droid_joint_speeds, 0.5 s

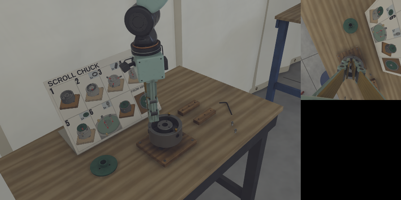R joints 56 38 109 1 34 153, 442 -602 1023, 0 2 -100, -50 -87 -2, 7. Torso joints 223. Camera 922 -4 1597, -52 -65 -56, -75 66 -8

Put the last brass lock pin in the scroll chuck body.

[0.01, 0.03, -0.02, 0.00, -0.01, -0.02, 1.00, 0.000]
